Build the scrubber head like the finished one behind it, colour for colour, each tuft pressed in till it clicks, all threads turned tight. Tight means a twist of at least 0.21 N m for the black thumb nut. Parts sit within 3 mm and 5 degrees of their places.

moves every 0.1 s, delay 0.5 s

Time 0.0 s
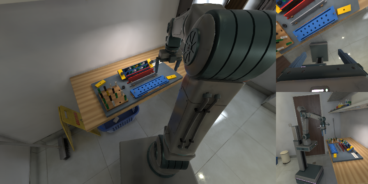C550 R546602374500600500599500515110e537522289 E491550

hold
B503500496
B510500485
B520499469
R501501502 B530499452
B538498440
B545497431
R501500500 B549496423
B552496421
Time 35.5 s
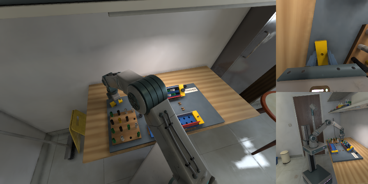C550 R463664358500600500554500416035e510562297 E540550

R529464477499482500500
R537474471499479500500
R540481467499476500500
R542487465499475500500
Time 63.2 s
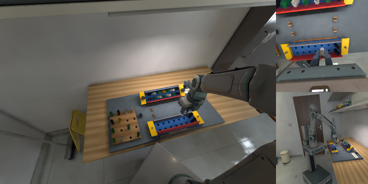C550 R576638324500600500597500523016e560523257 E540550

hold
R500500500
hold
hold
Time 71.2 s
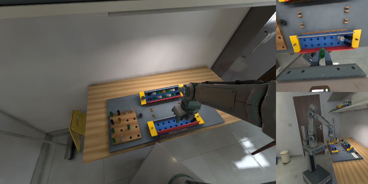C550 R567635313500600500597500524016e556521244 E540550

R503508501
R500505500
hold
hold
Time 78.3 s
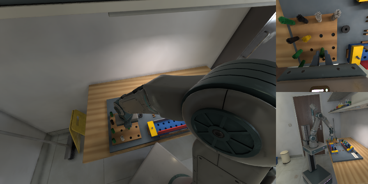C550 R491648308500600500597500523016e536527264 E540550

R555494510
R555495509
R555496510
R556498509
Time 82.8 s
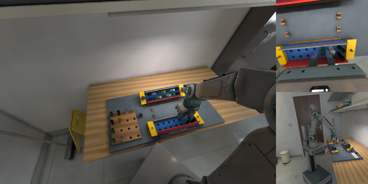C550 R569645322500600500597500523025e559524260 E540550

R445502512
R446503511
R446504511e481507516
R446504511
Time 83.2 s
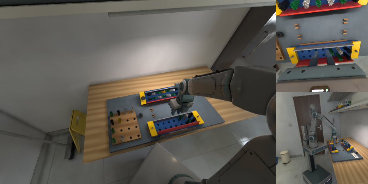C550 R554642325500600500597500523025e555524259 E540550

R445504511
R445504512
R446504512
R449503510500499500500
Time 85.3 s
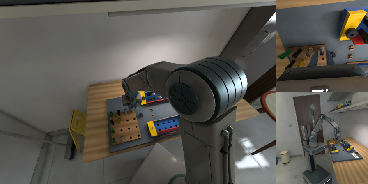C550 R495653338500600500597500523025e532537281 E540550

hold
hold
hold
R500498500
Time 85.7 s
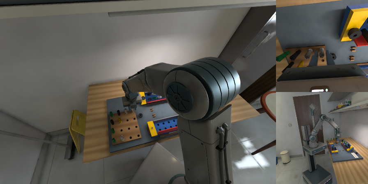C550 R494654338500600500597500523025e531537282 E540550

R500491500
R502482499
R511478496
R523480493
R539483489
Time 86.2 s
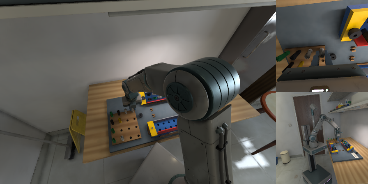C550 R494653338500600500597500523016e531537282 E540550

R550485485
R556487482
R556489482
R556490483
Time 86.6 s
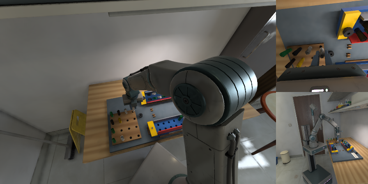C550 R499646336500600500597500523016e535533277 E540550

R556491483
R556491483
R556492483
R557493483
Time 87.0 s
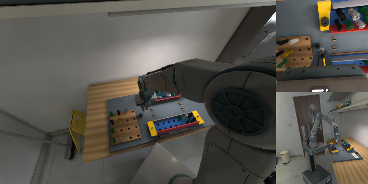C550 R522641329500600500597500523016e545527266 E540550

R557494483
R555496483
R552499484
R542505487
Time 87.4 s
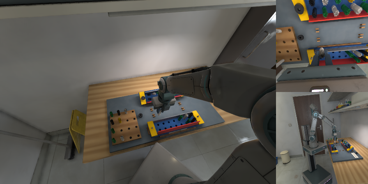C550 R545637323500600500597500523016e552523256 E540550

R531510491
R516514495
R506515498500500500500
R501511500
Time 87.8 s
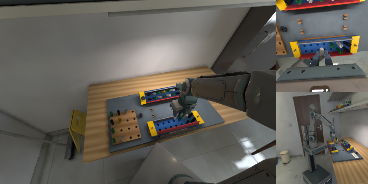C550 R566636316500600500597500523016e556522249 E540550

hold
R500501500
hold
hold
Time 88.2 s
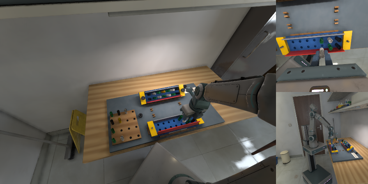C550 R572641314500600500597500524016e558522251 E540550

R500508500
R501515501
R501517501
R501514501
R500512499
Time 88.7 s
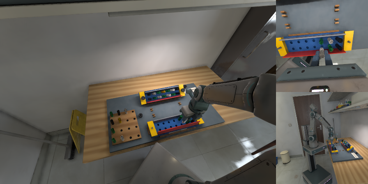C550 R572642314500600500597500523016e558522252 E540550

R500513500
R500515500
R500516500e499505515
R500512500
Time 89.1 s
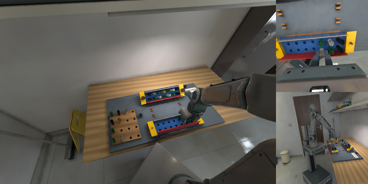C550 R572648315500600500597500523016e559524257 E540550

hold
R500506500
R500501500
R500500500
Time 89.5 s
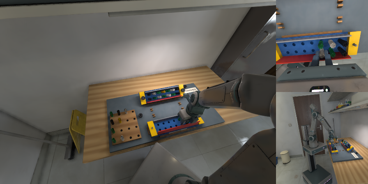C550 R573652315500600501597499523016e560525261 E540550

hold
hold
R500500500499500500510
R500500500499500500509
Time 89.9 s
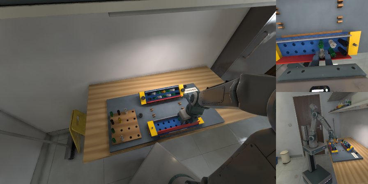C550 R572652315500600501597499524016e559524260 E540550

hold
hold
R501494500
R500485500
R498478500
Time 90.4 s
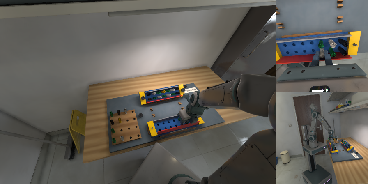C550 R572652314501600500597500523025e559524260 E540550

R493476500
R481480501
R463488502
R449495503
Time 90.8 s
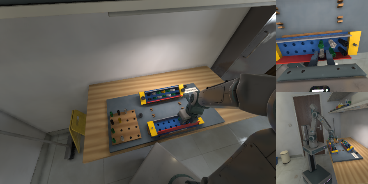C550 R572649314500600500597500523025e559524258 E540550

R442500503
R440501503
R440502502
R440502502
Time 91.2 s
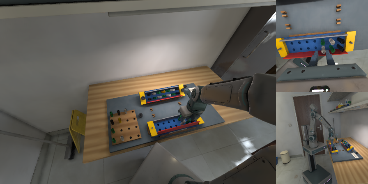C550 R565641315500600500597500523025e556522251 E540550

R440503503
R440503503
R440503503
R440503503
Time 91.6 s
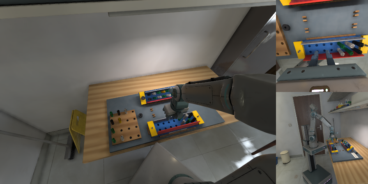C550 R541642316501600500597499523025e552522253 E540550

R440503503
R440504503
R441503503
R443503503e471512514
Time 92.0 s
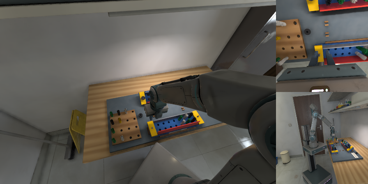C550 R521643317501600499597499523025e546524259 E540550

R448503502501501501500e472512512
R458502501
R472501501
R485501501500500500500
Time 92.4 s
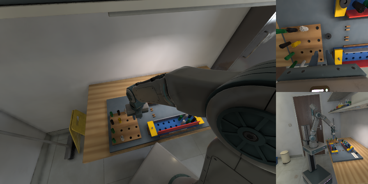C550 R493644318501600499597500523025e536528267 E540550

hold
hold
hold
hold
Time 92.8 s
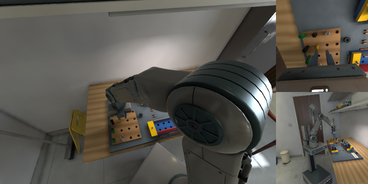C550 R476645319500600500597500522025e527533270 E540550

R501509500
R501517500
R501521500
R500518500
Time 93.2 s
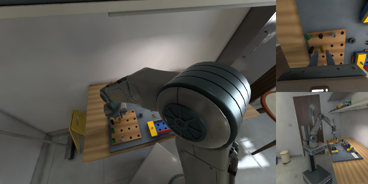C550 R475645319500600500597500522025e526533271 E540550

R501512500
hold
R500501500
R500500499500500500475
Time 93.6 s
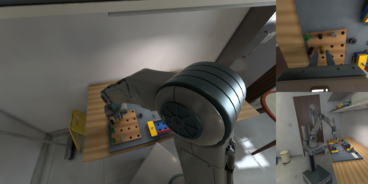C550 R475651319500600500597500523025e525535273 E540550

hold
hold
hold
R500498500
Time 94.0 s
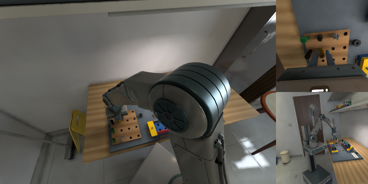C550 R475654319500600500597500522025e524536275 E540550

R500491500
R502483500
R512479500
R525480500
R541483500
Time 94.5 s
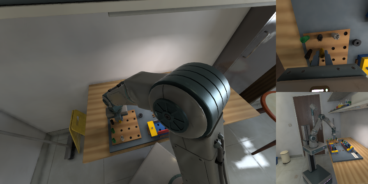C550 R475654319500600500597500523016e524536275 E540550

R552485501
R558488501
R559489501
R559490500
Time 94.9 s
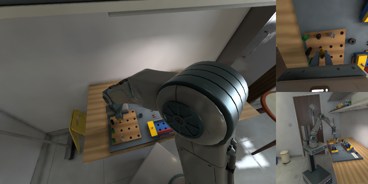C550 R479647319500600500597500523016e528532271 E540550

R559491500
R559492500
R560492501
R559493501
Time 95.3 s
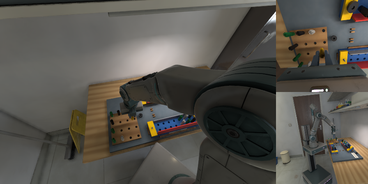C550 R501641319500600500597500523016e540526263 E540550

R559494501
R559497501
R559500501500500500500
R554505500
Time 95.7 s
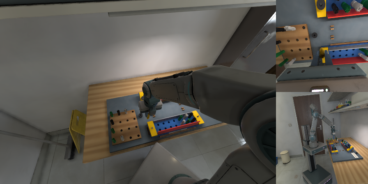C550 R525638320500600500597500523016e548523255 E540550

R545509500
R528512500
R514513501
R504509500
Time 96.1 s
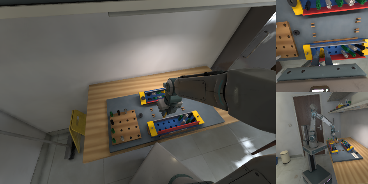C550 R548637320500600500597500523016e553522252 E540550

R501505500
hold
hold
R500500500
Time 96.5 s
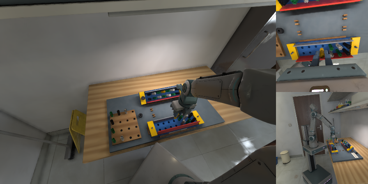C550 R561641320500600500597500523016e556523255 E540550

hold
hold
R501507501
R501514501
R501517501
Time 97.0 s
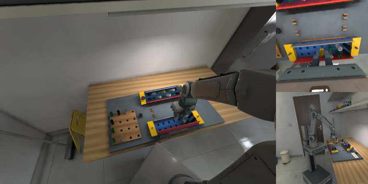C550 R562642320500600500597500523016e556523256 E540550

R500514500
R500512499
R500513499
R500515500
R500516501
R500512500
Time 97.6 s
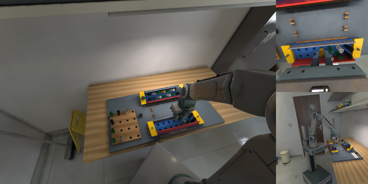C550 R562648320500600500597500523016e556524260 E540550

R501510501
R501505501
R501500501
R501499501
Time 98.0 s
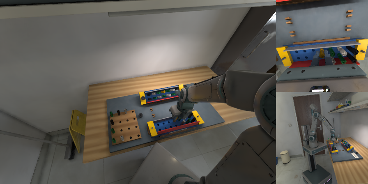C550 R562652321500600500597500523017e557526264 E540550

hold
hold
R500500500
hold
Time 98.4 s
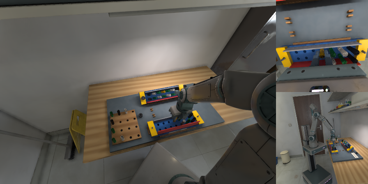C550 R562652321500600500597500523016e557526264 E540550

hold
hold
R500500500500500500510
R500500500500500500509
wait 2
R500496500
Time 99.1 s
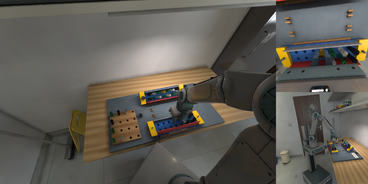C550 R562652320500600501597500522016e557525263 E540550

R501486500
R499478500
R495475498
R485479495
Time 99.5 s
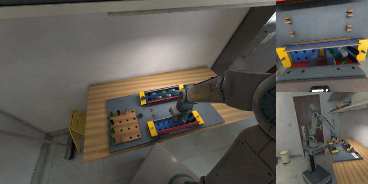C550 R562652320500600501597500522025e557525263 E540550

R469487490
R455494485
R446499482499499500500
R444500481
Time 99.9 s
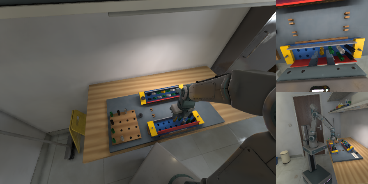C550 R561645320500600501597500522025e556524257 E540550

R443502480
R444502481
R444503481
R444504482
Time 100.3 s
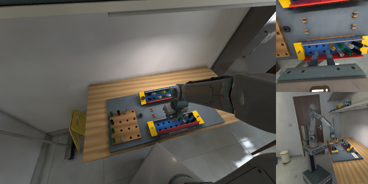C550 R545641315501600500597499523025e553522251 E540550

R443504481
R443503481
R443503481
R444503481
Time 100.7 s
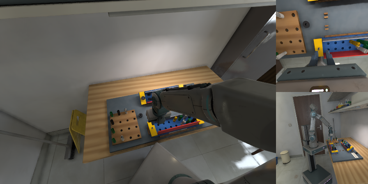C550 R523642307501600500597499523025e549522249 E540550

R444504482
R445504482
R450503484
R458502486
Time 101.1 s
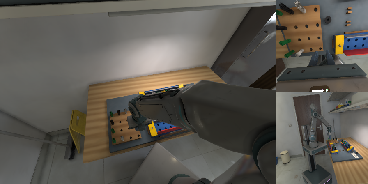C550 R500643300501600500597499523025e543523253 E540550

R471501490
R483501494
hold
hold
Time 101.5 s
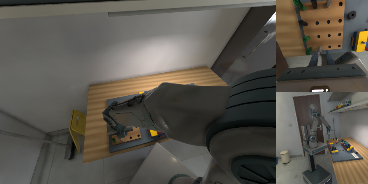C550 R478645292501600500597500523025e534526258 E540550

R500500500
hold
hold
R501507500
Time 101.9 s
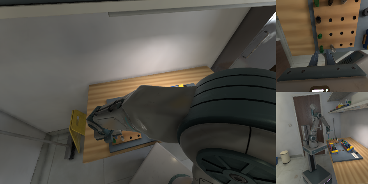C550 R470645289500600500597500523025e529528260 E540550

R501516499
R500521499
R500519500
R500512500
